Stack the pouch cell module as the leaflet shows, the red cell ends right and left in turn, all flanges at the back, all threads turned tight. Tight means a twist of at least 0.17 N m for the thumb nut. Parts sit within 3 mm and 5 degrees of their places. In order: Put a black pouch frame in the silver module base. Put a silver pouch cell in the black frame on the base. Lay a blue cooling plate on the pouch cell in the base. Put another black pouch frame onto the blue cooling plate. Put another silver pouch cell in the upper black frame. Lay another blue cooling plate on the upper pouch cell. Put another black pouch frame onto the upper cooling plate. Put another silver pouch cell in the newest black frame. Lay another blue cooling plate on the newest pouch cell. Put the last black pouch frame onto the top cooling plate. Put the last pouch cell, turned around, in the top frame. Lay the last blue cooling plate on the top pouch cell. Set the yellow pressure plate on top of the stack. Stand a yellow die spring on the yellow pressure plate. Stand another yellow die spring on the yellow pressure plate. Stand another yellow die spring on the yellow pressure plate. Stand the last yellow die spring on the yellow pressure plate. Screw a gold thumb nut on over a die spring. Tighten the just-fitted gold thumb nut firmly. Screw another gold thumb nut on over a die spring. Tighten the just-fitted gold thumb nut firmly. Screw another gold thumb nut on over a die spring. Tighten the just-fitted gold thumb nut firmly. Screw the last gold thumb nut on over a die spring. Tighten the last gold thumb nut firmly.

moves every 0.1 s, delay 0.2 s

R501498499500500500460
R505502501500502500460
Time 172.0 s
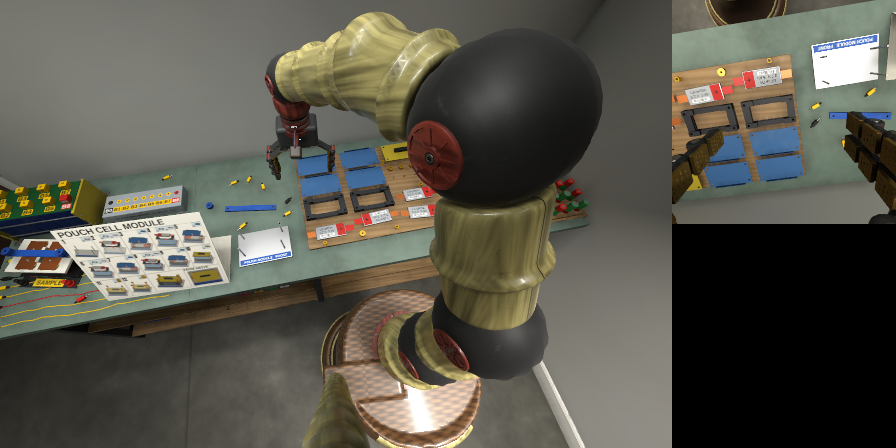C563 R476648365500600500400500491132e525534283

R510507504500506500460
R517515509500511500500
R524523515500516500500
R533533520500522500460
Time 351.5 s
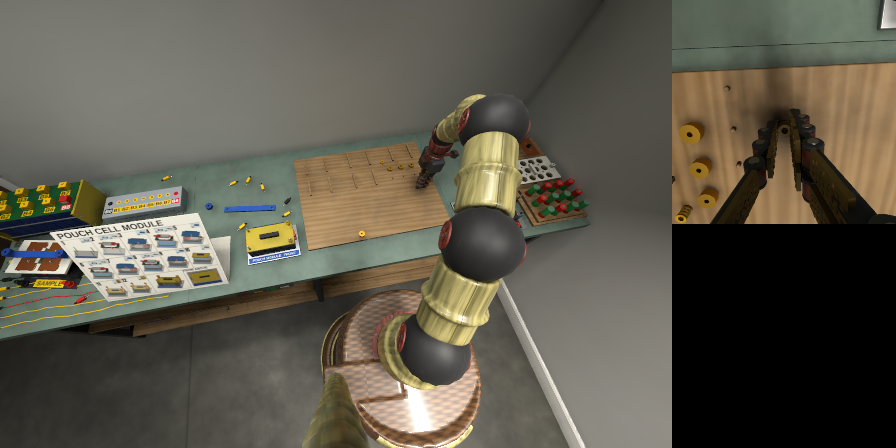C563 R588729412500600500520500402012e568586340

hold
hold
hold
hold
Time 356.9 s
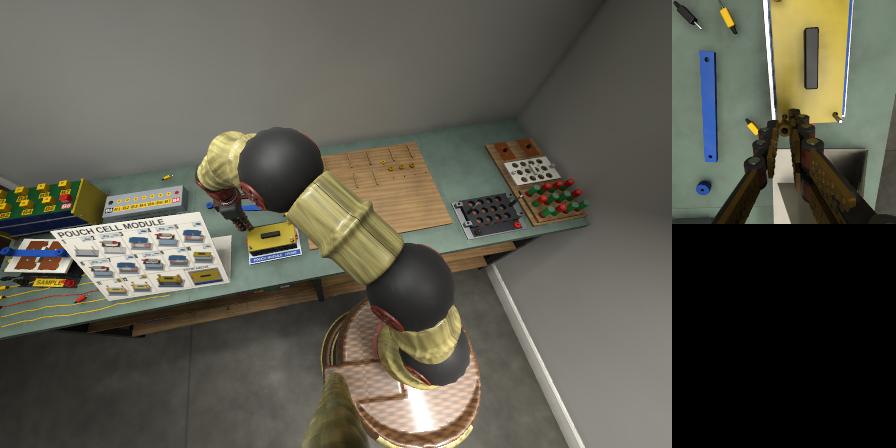C563 R418707353500600500520500402012e481569302

R501504499
R501504499
R501503499
R501503499
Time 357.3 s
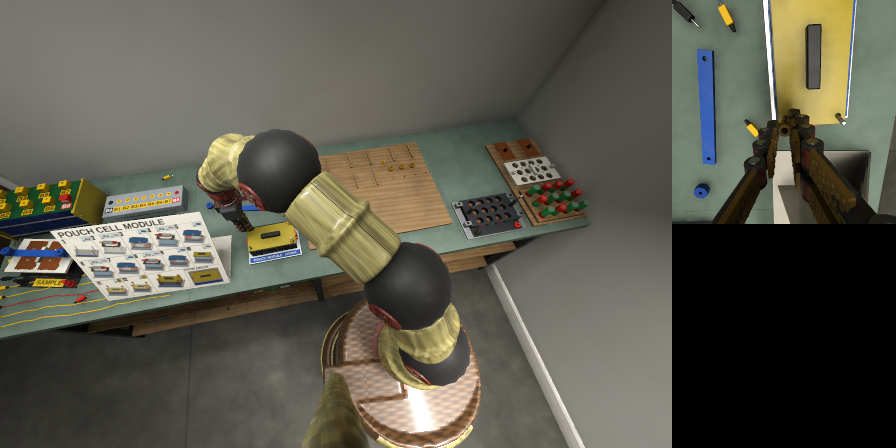C563 R418709353500600500520500402012e480571303

R501503499
R501504499
R501504499
R501504499
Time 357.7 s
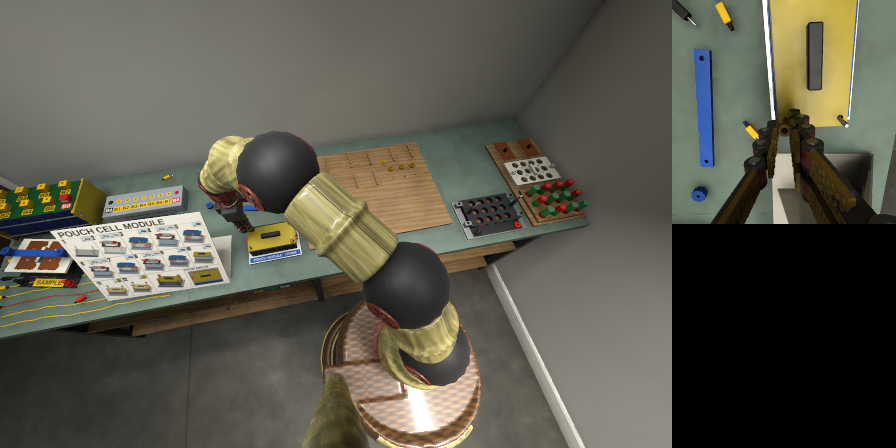C563 R418712353500600500520500402012e480572303

R501504499
R501503499
R501502499
R501501499
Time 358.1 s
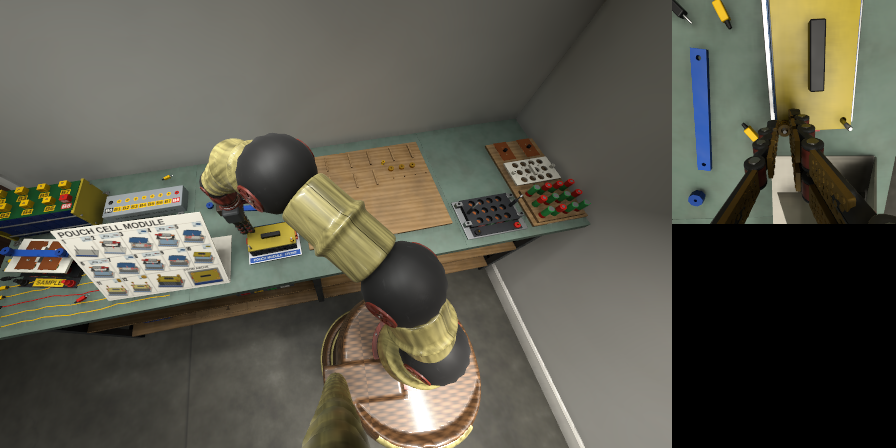C563 R418714353500600500520500402012e479574304

R502500499500500500510
R502499499500500500509
hold
hold
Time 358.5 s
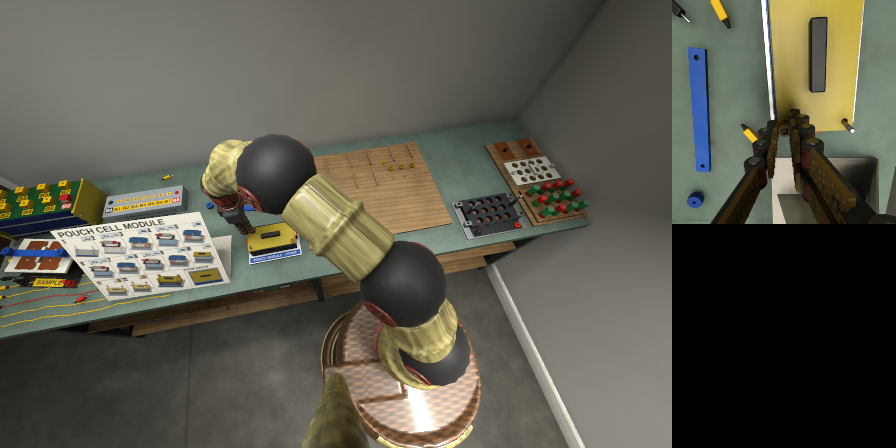C563 R418715353500600500520500402012e479574304

hold
hold
hold
hold
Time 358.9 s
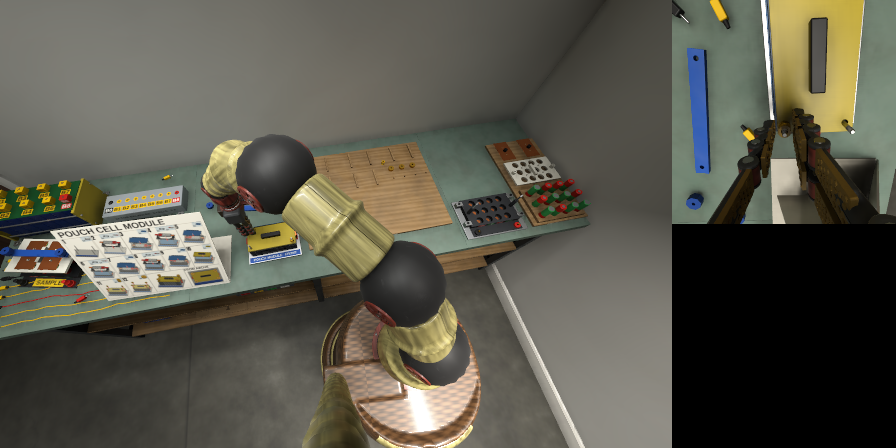C563 R418715353500600500520500402021e479574304

R501490499
R501480499
R503468501
R508463503500500500504
R518467511
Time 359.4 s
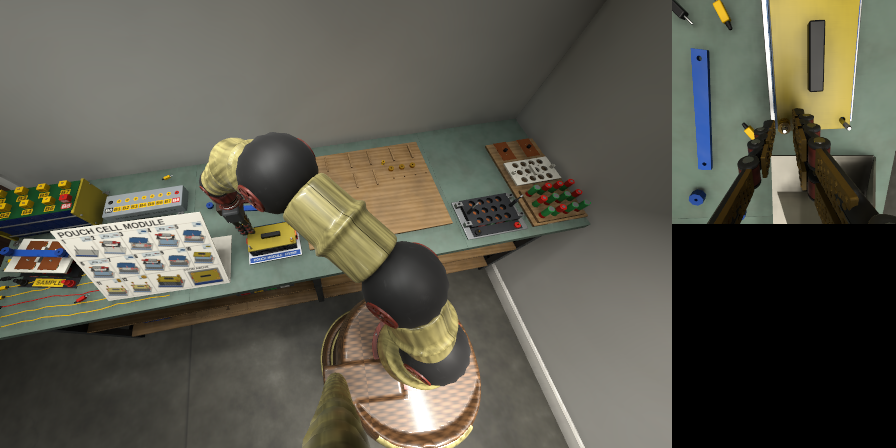C563 R418710353500600500520500402021e481570302

R530477519
R544489529
R552495536
R558499538
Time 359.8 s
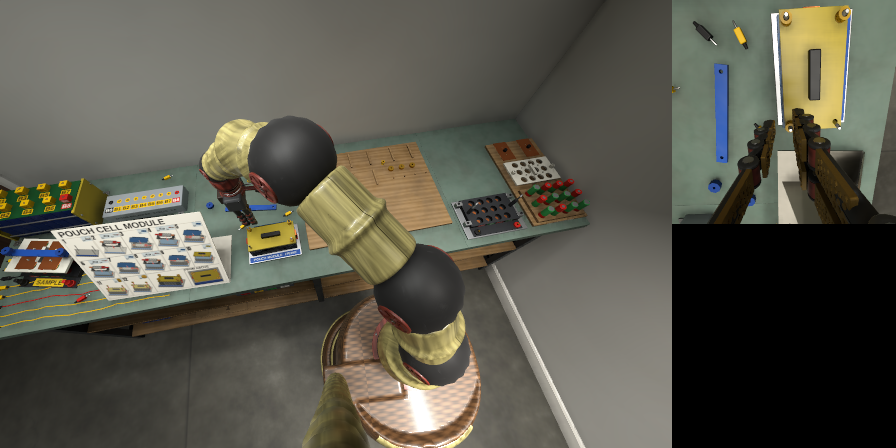C563 R427699359500600500520500402021e490563304

R559497538
R560498538
R560498539
R560499540
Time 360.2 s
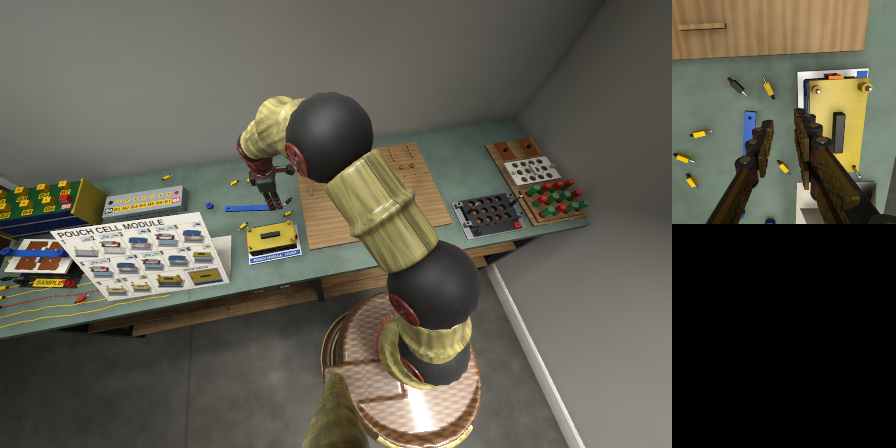C563 R450698375499600500520500402025e501562311

R560499540
R560498539
R560498539
R560500539
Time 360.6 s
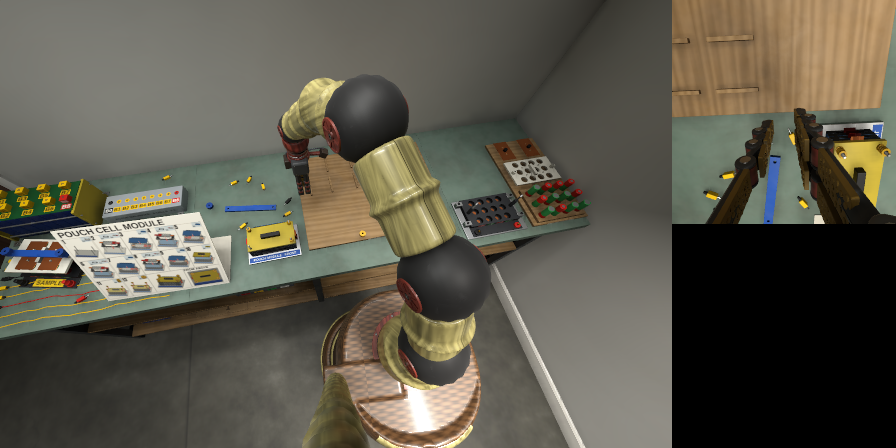C563 R475698391499600500520500402025e513563319

R559501540
R559505539
R559509539
R559514538
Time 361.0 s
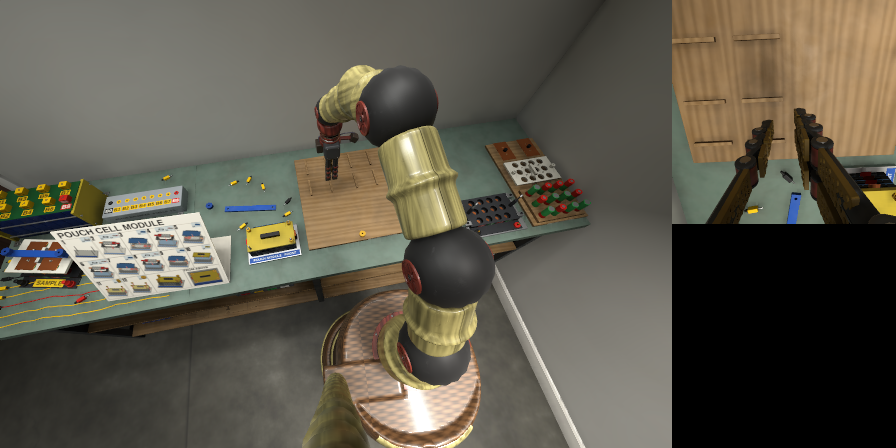C563 R499699408499600499520500402025e524567328

R558517538
R557521538
R556523537
R553522536
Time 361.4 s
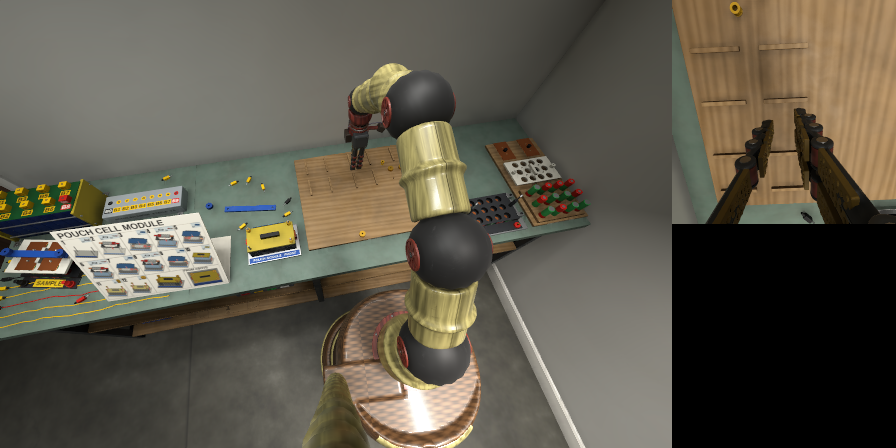C563 R523706424499600499520499402025e535578340

R550521533
R542518527
R533515521
R519513513
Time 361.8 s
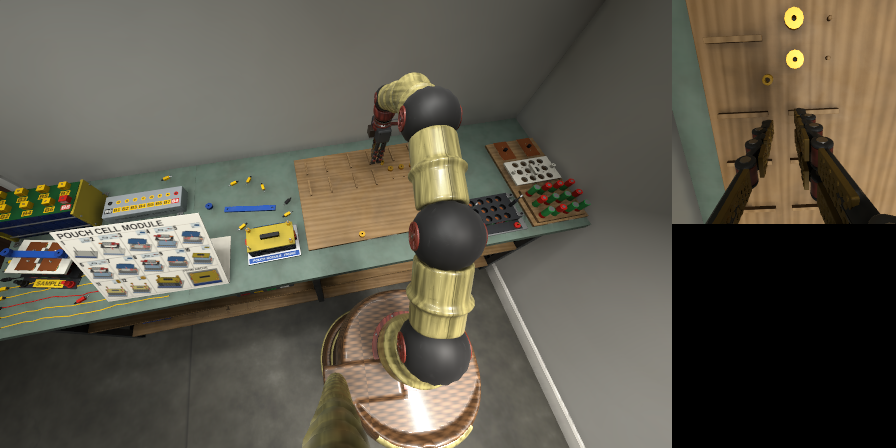C564 R544715438500600499520499402025e545592349

R508512505
R501507501
hold
hold
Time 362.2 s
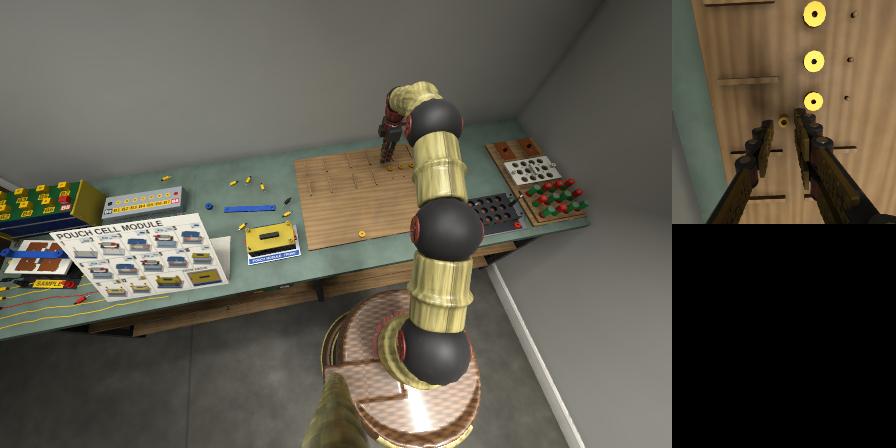C564 R551721443500600499520500402025e547599352

hold
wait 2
R499499498
hold
R499498498
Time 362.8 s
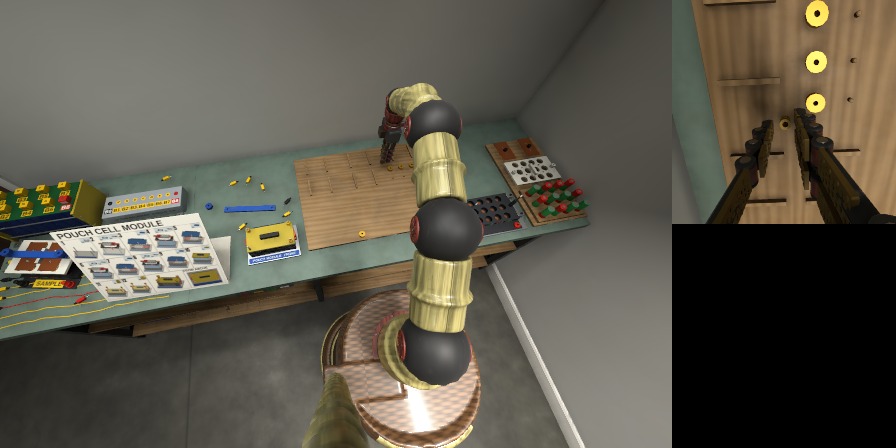C564 R551722443500600500520500402025e547599352

hold
hold
R499505498
R498512498
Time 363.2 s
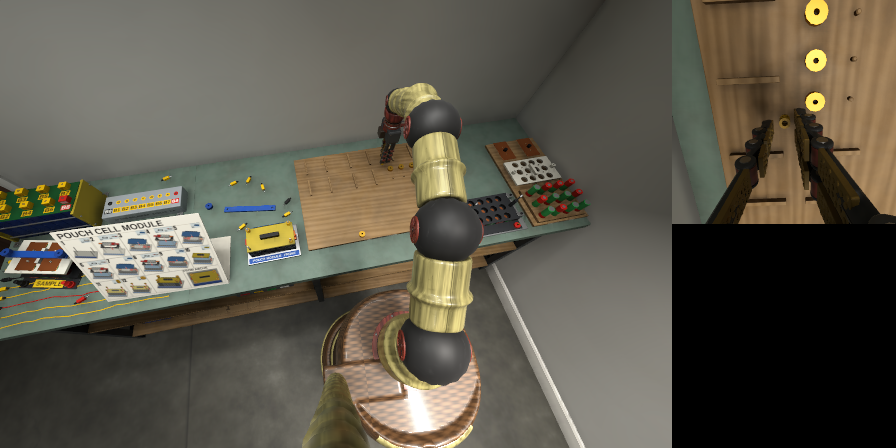C564 R551722443500600500520500402025e547598352

R498515497
R500512499
R500507499
hold
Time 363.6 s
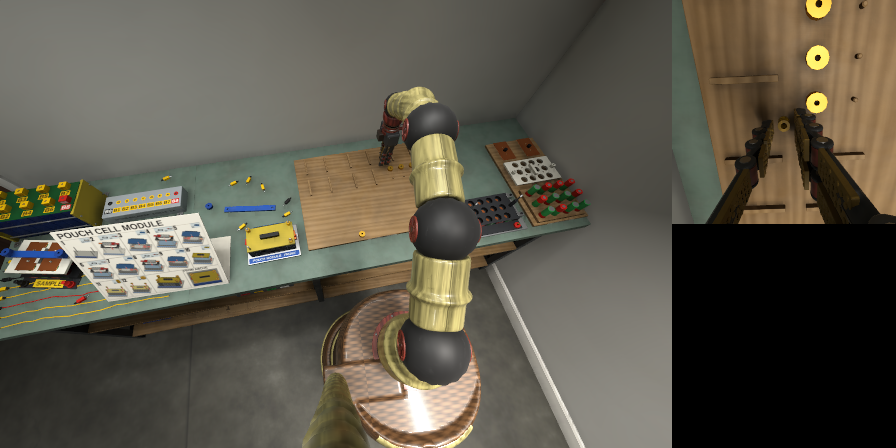C564 R550727442500600500520500402025e547602353

R500498498
R500498498500500500484
hold
hold
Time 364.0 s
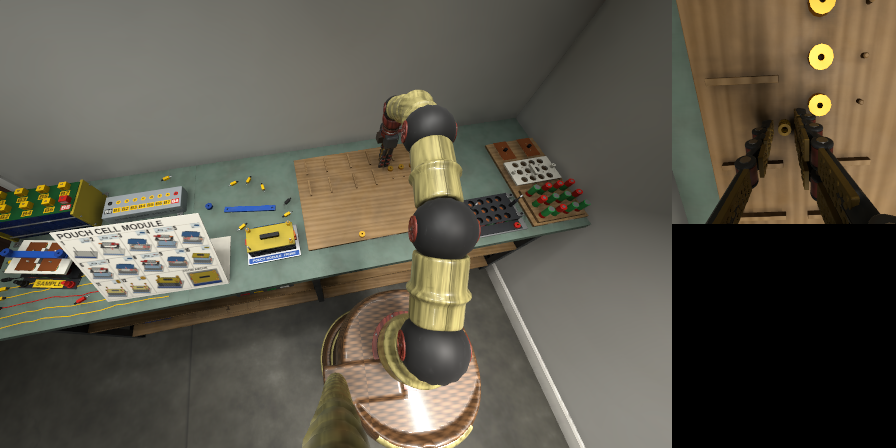C564 R550728442500600500520500402025e547602353

hold
hold
hold
hold
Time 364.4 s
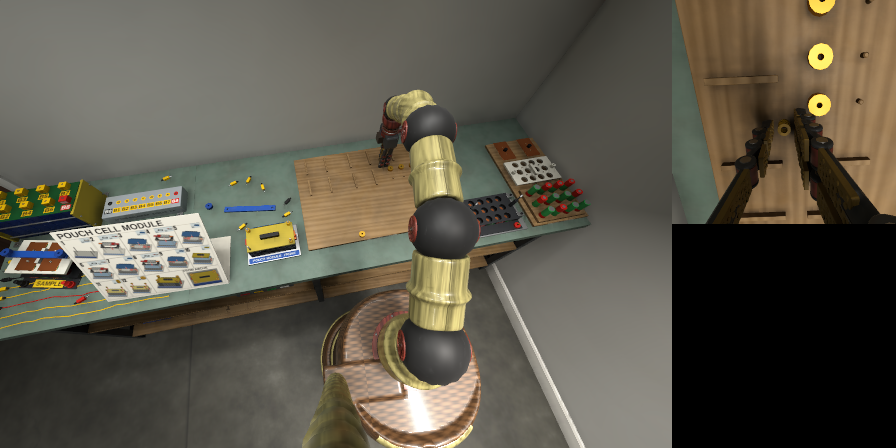C564 R550729442500600500520500402020e547603353

hold
hold
R501498499500500500495
R501498499500500500504
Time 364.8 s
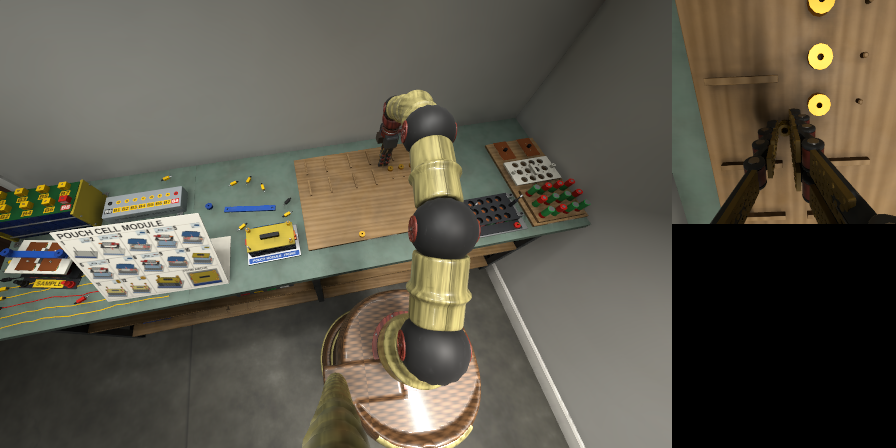C564 R550729442500600500520500402012e547603353

hold
hold
hold
hold
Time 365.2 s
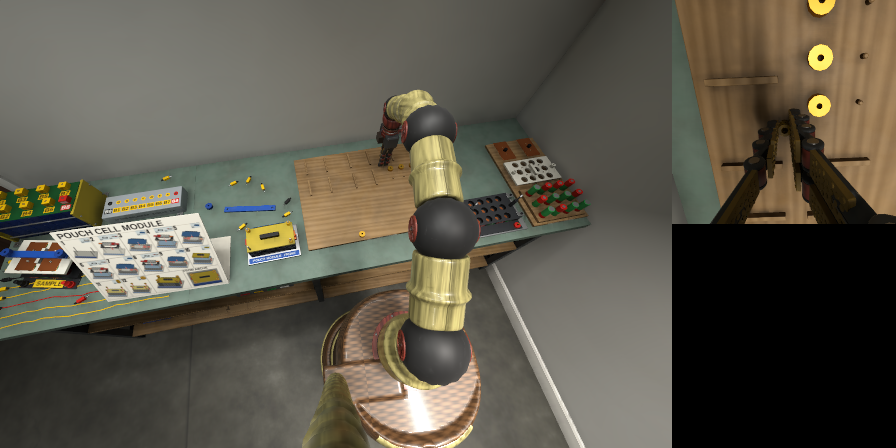C564 R551729442500600500520500402012e547603353

hold
R500490498
R499481498
R496471496
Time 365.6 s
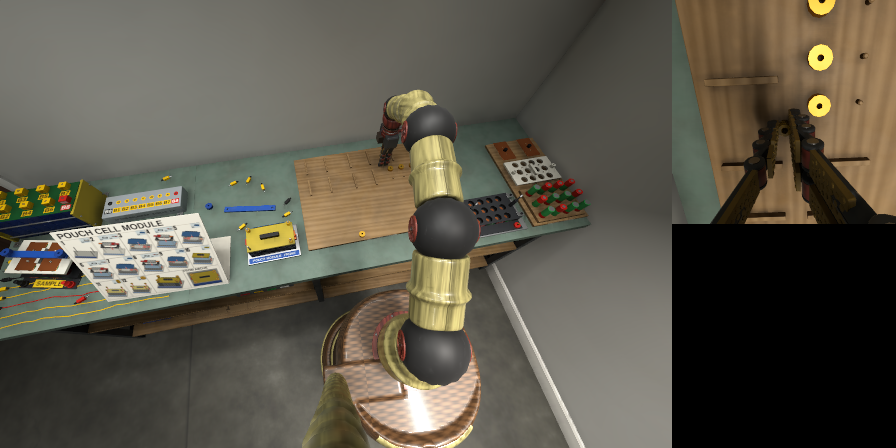C564 R551728442500600500520500402012e547602353

R491467491
R480469482
R468475472
R458478464
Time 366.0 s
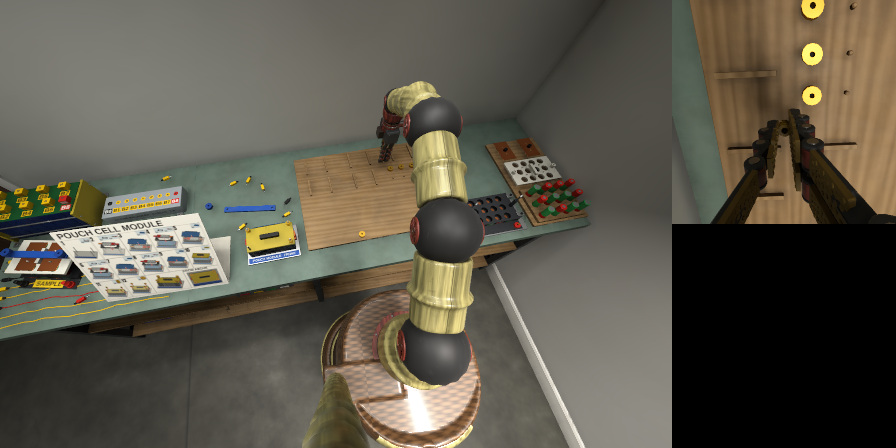C564 R548717440500600500520500402012e544591348

R452476460
R450476457
R450477457
R450479457
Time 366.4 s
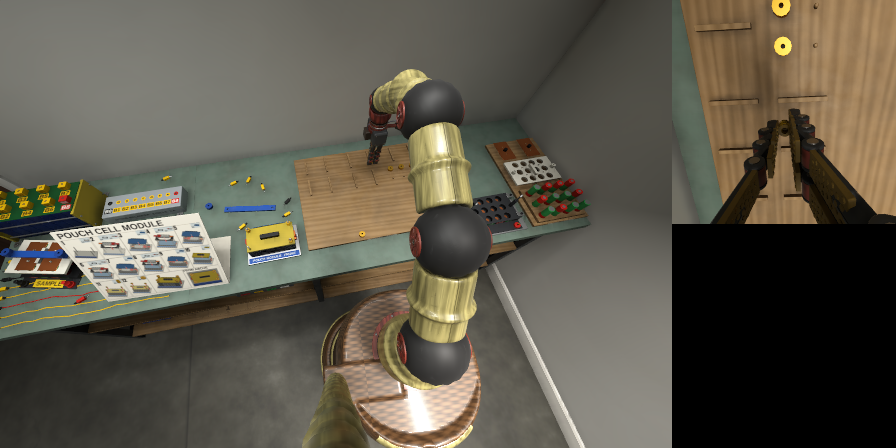C563 R530708425501600501520501402012e535575337

R449481457
R448485455
R448489455
R448494455
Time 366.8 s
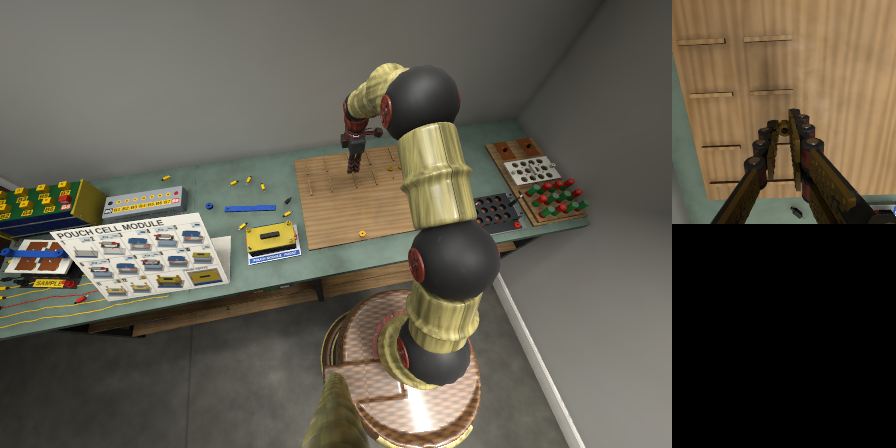C563 R509700408501600501520501402012e525564325

R448497455
R448498455
R448498455
R447499455
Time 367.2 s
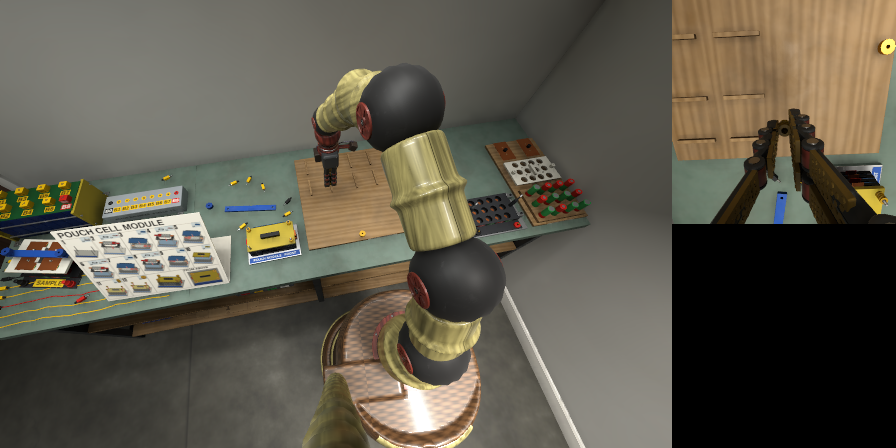C563 R487698390501600501520500402012e515559315

R447499455
R447498455
R448498455
R447498455
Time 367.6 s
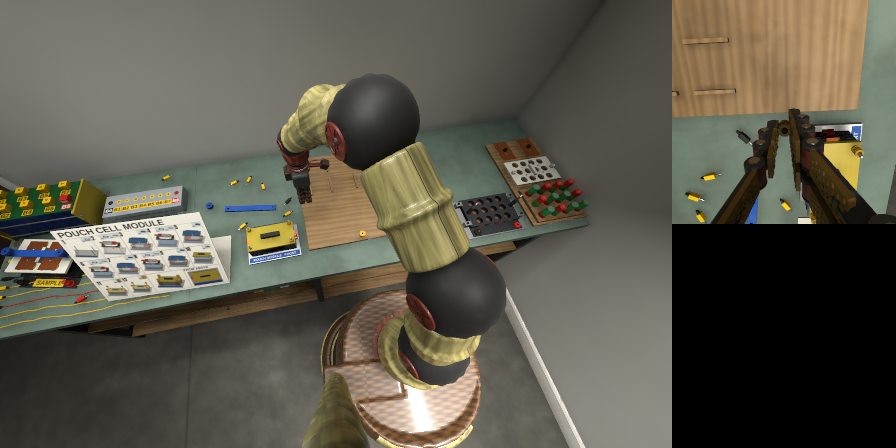C563 R465698371501600500520500402012e506557306

R447499455
R447499455
R449499456
R453499460
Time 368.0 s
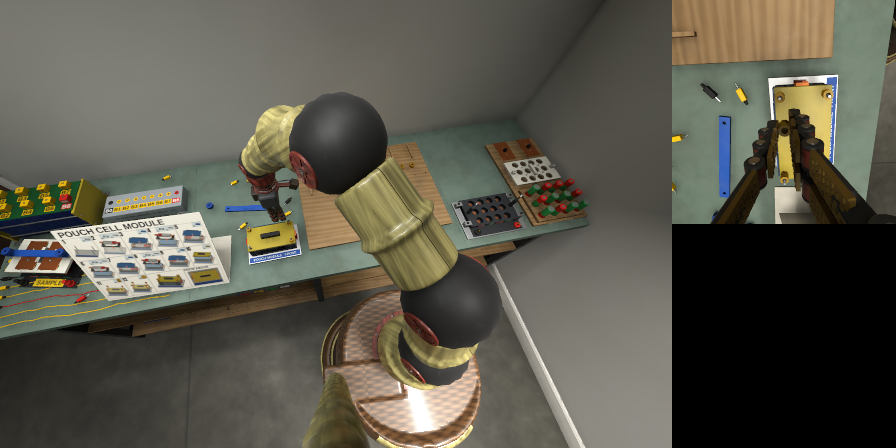C563 R443698353501600501520500402012e495557298

R460501466
R471508476
R482514485
R492517493
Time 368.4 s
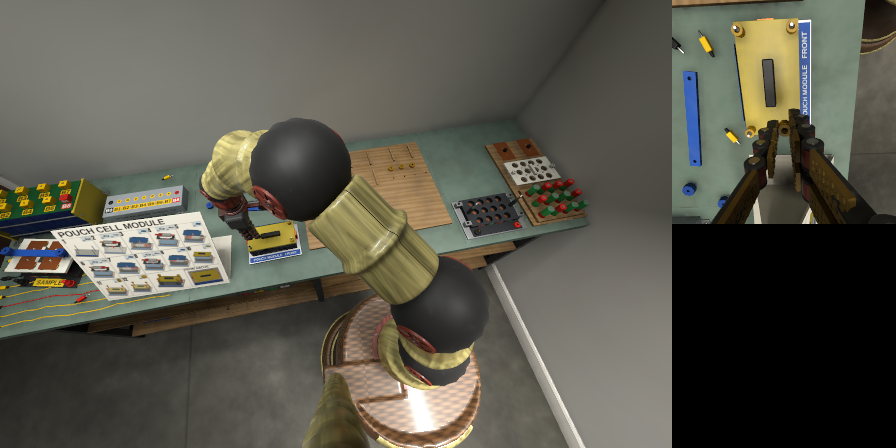C563 R425699338501600500520500402012e487559292

R498515497
R501508499
hold
hold
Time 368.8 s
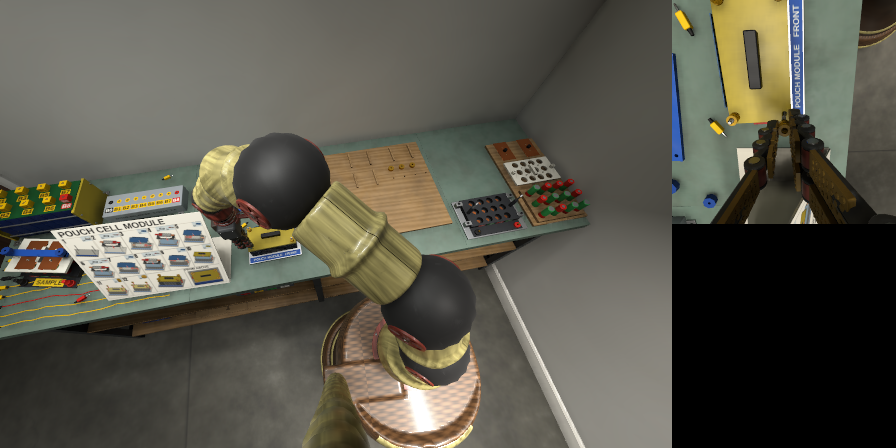C563 R421706335500600500520500402012e484563293

hold
hold
hold
R502498500
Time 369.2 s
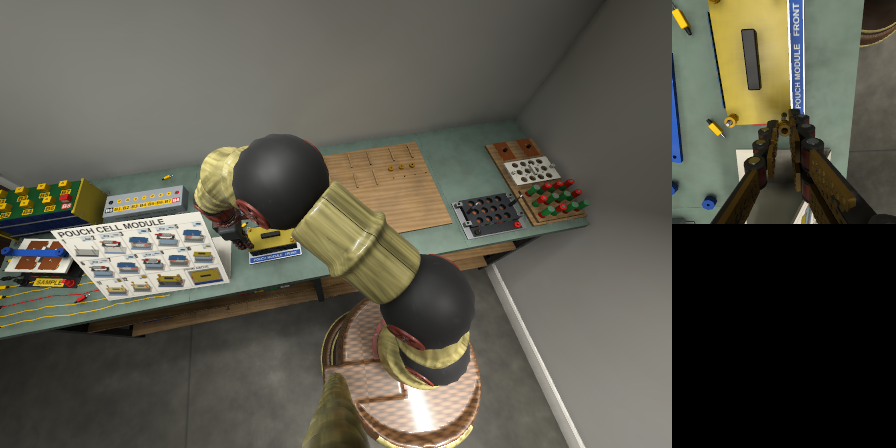C563 R421706335500600500520500402012e483563293

hold
R502498499
hold
hold
R501500499
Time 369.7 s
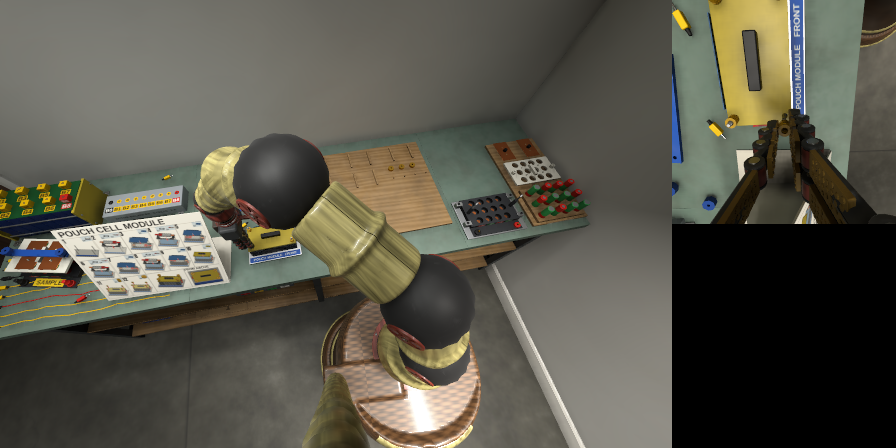C563 R422706335500600500520500402012e484563293

R501502499
R501503499
R501503499
R501504499
R501504499
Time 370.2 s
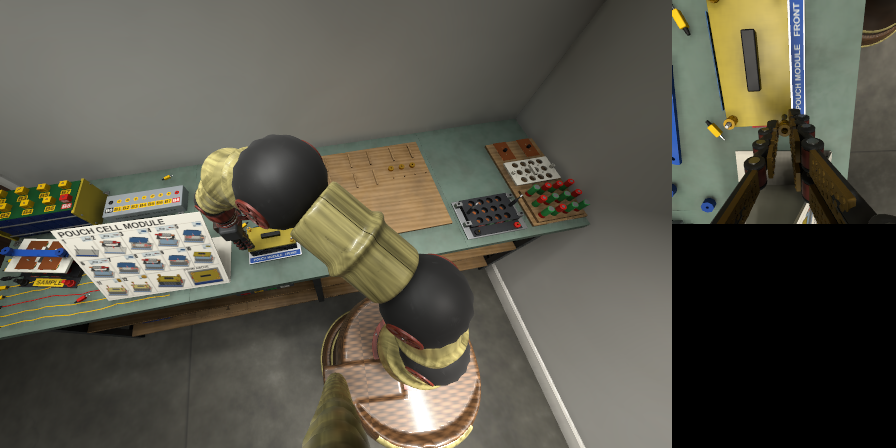C563 R421708335500600500520500402012e483564294

R501504500
R501503499
R502504499
R502504499
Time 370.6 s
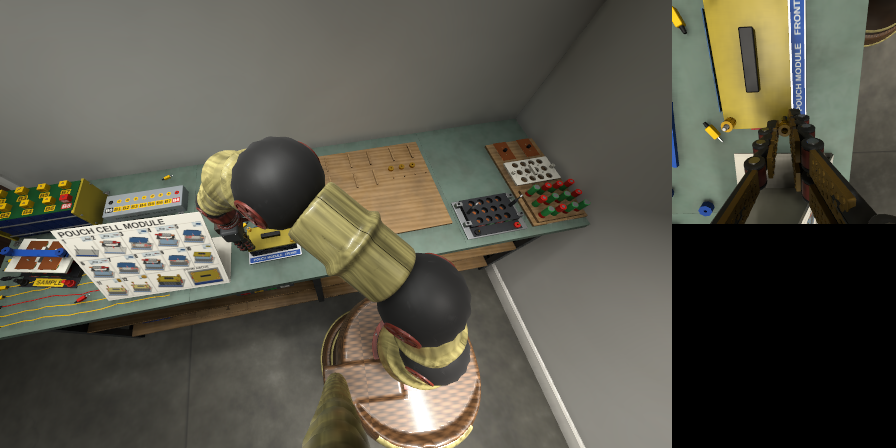C563 R421710336500600500520500402012e482565294

R501504499
R501504499
R501503499
R501503499
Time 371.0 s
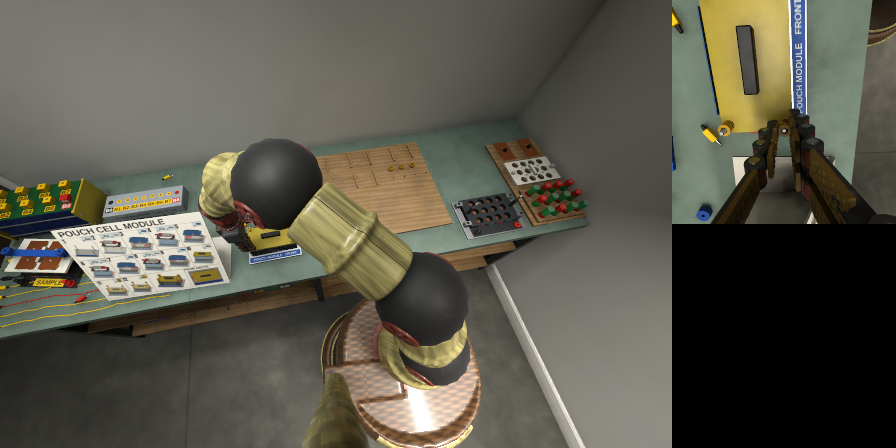C563 R421713335500600500520500402012e481567295

hold
R501500499
R501499500500500500510
R501499500500500500509
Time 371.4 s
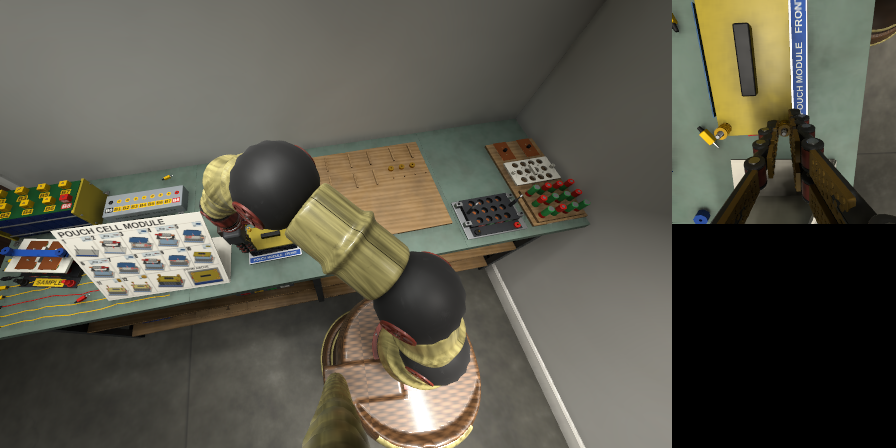C563 R422714335500600500520500402012e481568295

hold
hold
hold
hold
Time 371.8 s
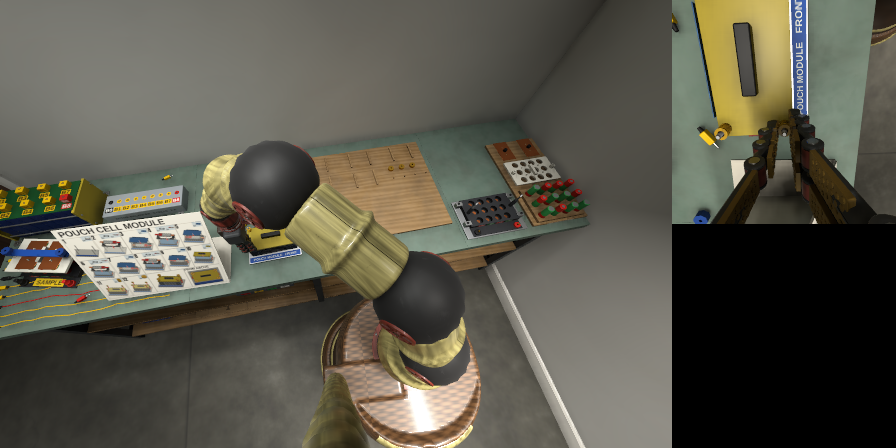C563 R422715336500600500520500402012e480568296

hold
hold
hold
hold
R501491499
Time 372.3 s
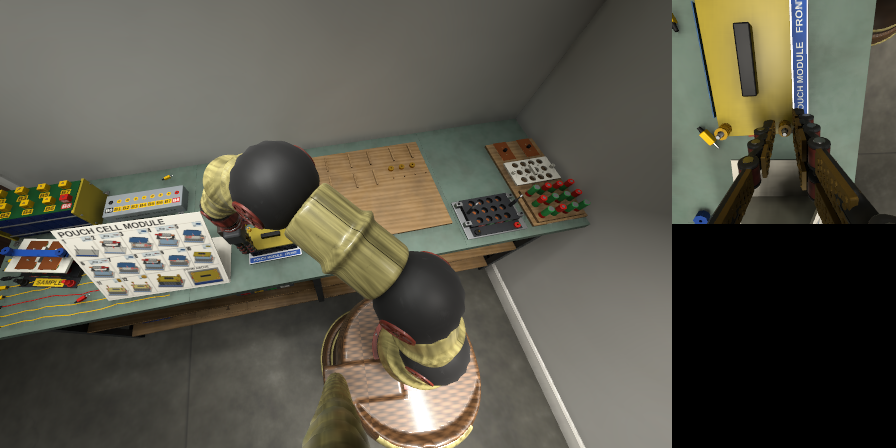C563 R422715336500600500520500402021e480568296

R501482499
R503471499
R507466499500500500514
R517467502
R529475505
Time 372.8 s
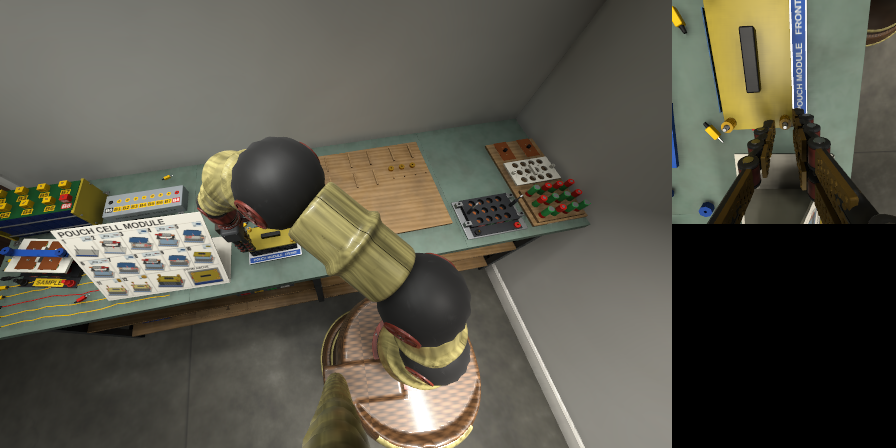C563 R422707335500600500520500402021e485562293

R543486508
R554494510
R561498511
R564498511
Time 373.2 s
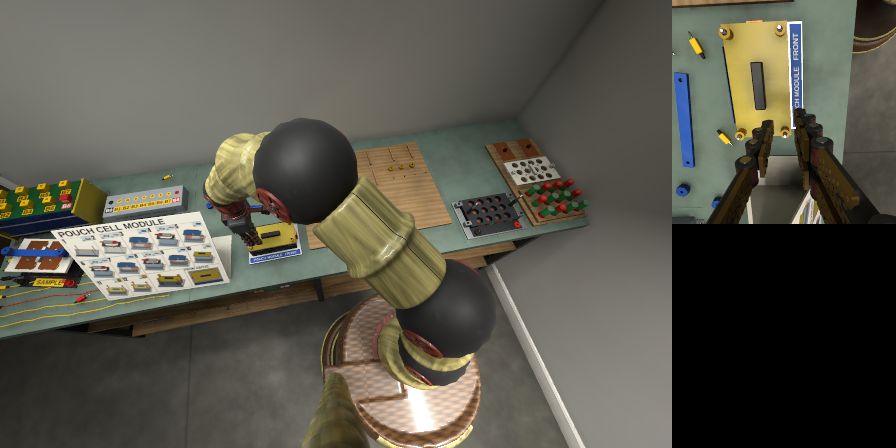C563 R435698338500600500520500402032e496554292

R566499511
R566500511
R566502512
R565506512
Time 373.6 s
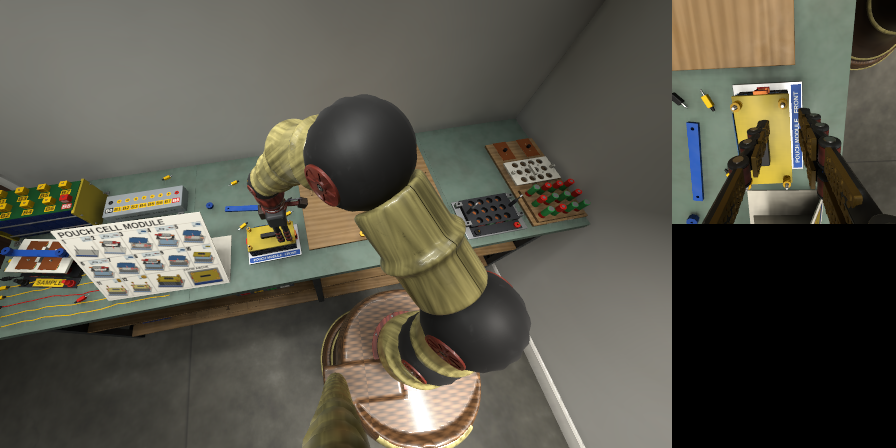C563 R462699343499600500520500402035e509549293

R564512512501500499500
R563517512
R563522511
R560524512
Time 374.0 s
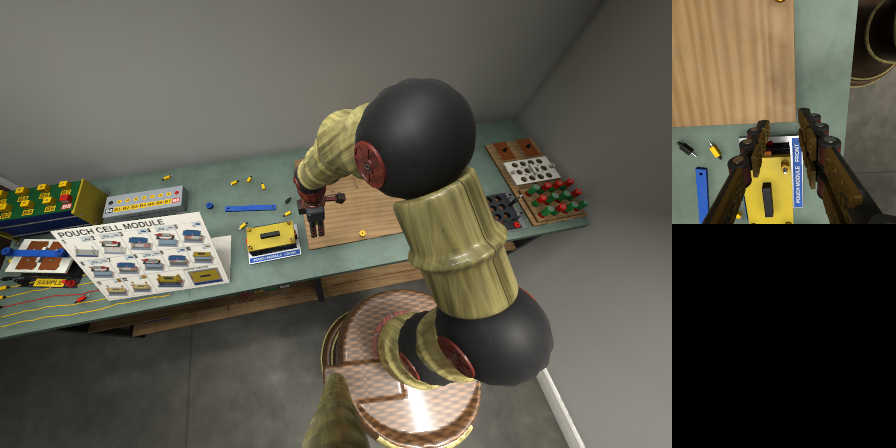C563 R488703348499600500520500402035e520549296

R557526510
R552524509
R544522507
R534517506
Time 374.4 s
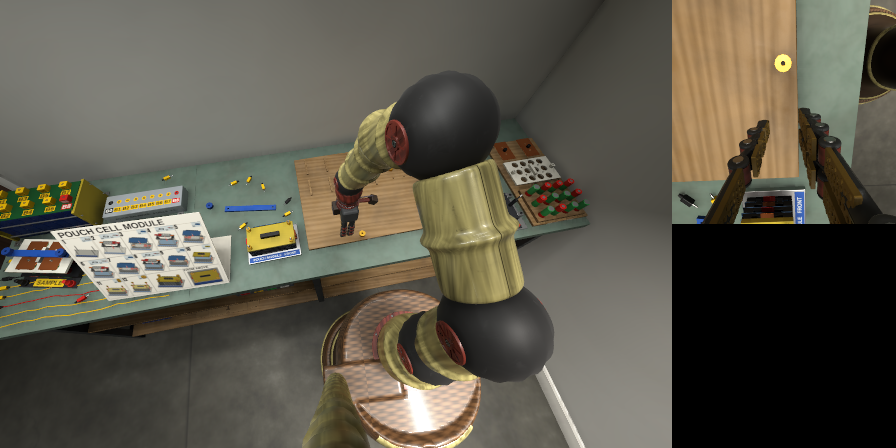C563 R512713353499600500520500402035e529553305

R520515503
R509513501
R503507500
R501502500
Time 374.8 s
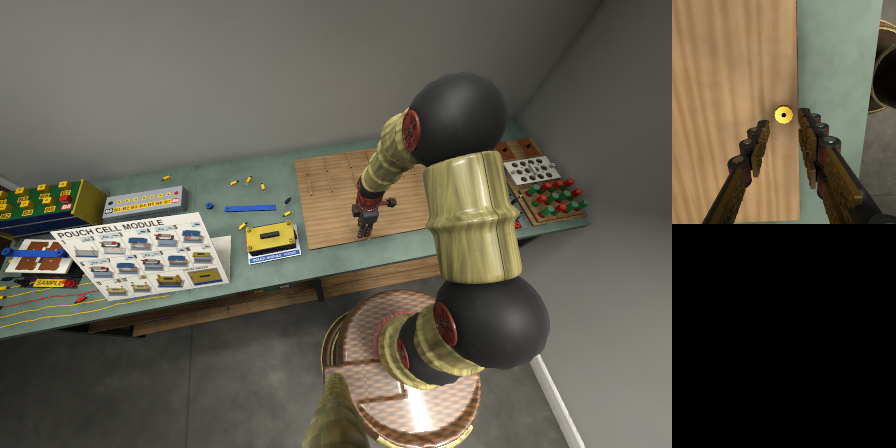C563 R523721354499600500520500402035e532558310

hold
hold
R501505499
R502511499
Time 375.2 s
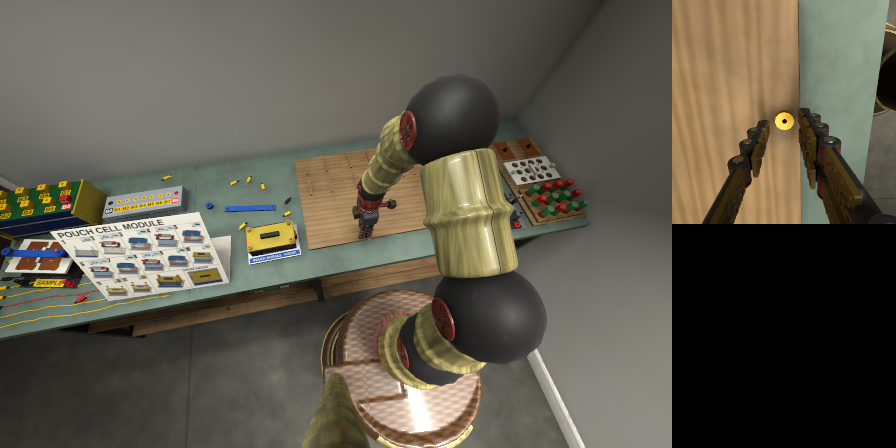C563 R523722355500600500520500402035e532558311

R502514499
R502512499
R501507498
hold
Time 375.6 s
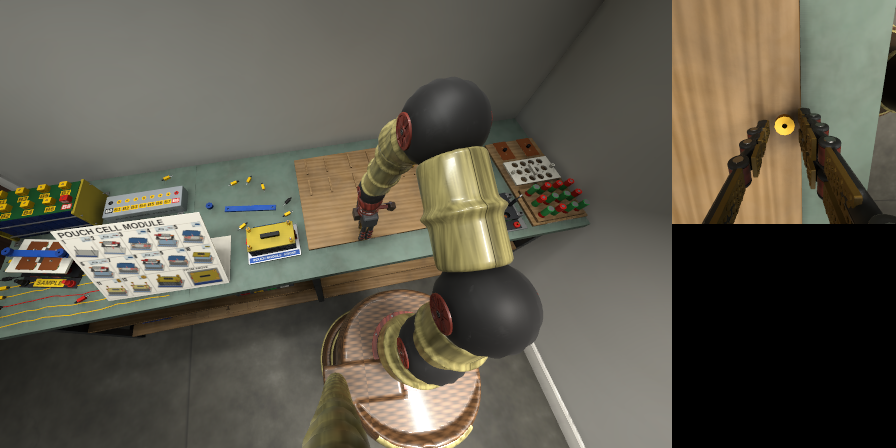C563 R524727355500600500520500402035e531562315

R501499499
hold
R501499500500500500483
hold
